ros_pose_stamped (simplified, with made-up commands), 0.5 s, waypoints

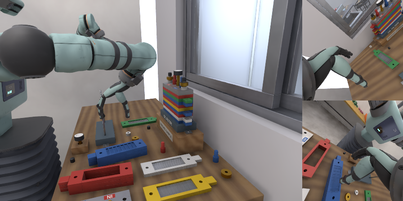R 466 -236 974, 0 0 -100, -94 35 -1, 71, tips 13 -2 104, 20 81 105, 5 81 106. L 496 168 1127, 0 0 -100, -100 0 0, 81, tips 13 10 103, 18 -89 104, 3 -90 105. Base. Camera 450 -800 1180, 23 93 -28, 97 -25 -5
right_pose: {position: {x: 0.4656, y: -0.2360, z: 0.9744}, orientation: {x: -0.571, y: 0.821, z: -0.002, w: 0.001}}
right_gripper: {position: 0.0706}
right_thumb: {thumb_x: 0.0128, thumb_y: -0.0023, thumb_z: 0.1044}
right_index: {index_x: 0.0197, index_y: 0.0807, index_z: 0.1053}
right_middle: {middle_x: 0.0052, middle_y: 0.0811, middle_z: 0.1056}
left_pose: {position: {x: 0.4958, y: 0.1682, z: 1.1266}, orientation: {x: 0.707, y: -0.707, z: -0.001, w: 0.001}}
left_gripper: {position: 0.0806}
left_thumb: {thumb_x: 0.0127, thumb_y: 0.0103, thumb_z: 0.1033}
left_index: {index_x: 0.0178, index_y: -0.0890, index_z: 0.1043}
left_middle: {middle_x: 0.0035, middle_y: -0.0895, middle_z: 0.1052}
base: {forward: 0.0000, left: 0.0000, turn_left: 0.000}

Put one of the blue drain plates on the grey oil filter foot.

right_pose: {position: {x: 0.4662, y: -0.2187, z: 0.9257}, orientation: {x: -0.241, y: 0.970, z: -0.002, w: 0.001}}
right_thumb: {thumb_x: 0.0129, thumb_y: -0.0026, thumb_z: 0.1044}
right_index: {index_x: 0.0199, index_y: 0.0811, index_z: 0.1059}
right_middle: {middle_x: 0.0052, middle_y: 0.0813, middle_z: 0.1056}
left_pose: {position: {x: 0.4956, y: 0.1681, z: 1.1265}, orientation: {x: 0.707, y: -0.707, z: -0.001, w: 0.000}}
base: {forward: -0.0002, left: 0.0000, turn_left: 0.000}
